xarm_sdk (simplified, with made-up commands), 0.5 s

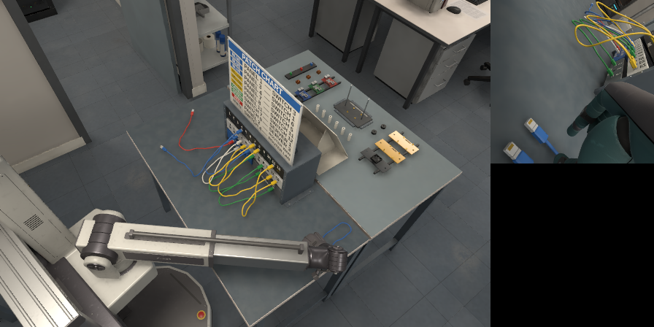R 578 -490 72, 27 -3 -96, 14 99 1, 9, tips 15 28 122, 15 68 123, 6 36 87, -9 32 78, -19 32 71. Base. Camera -9 -665 1400, 44 40 -80, 67 -75 0
arm.set_servo_cartesian([577.6, -490.0, 72.5, 179.4, 15.6, 171.7])
arm.set_gripper_position(86)
arm.move_thumb(15.2, 27.5, 122.0)
arm.move_index(14.9, 68.1, 122.9)
arm.move_middle(6.2, 35.8, 86.6)
arm.move_ring(-8.9, 31.7, 78.2)
arm.move_little(-18.5, 32.0, 70.8)
base.move(0.0, 0.0, 0.0)

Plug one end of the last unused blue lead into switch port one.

arm.set_servo_cartesian([575.4, -475.8, 36.8, 179.7, 15.3, 169.9])
arm.set_gripper_position(85)
arm.move_thumb(14.4, 27.6, 122.0)
arm.move_index(14.6, 68.0, 123.3)
arm.move_middle(6.1, 35.9, 86.7)
arm.move_ring(-9.2, 31.2, 77.4)
arm.move_little(-18.1, 32.5, 71.0)
base.move(0.0, -0.1, 0.0)
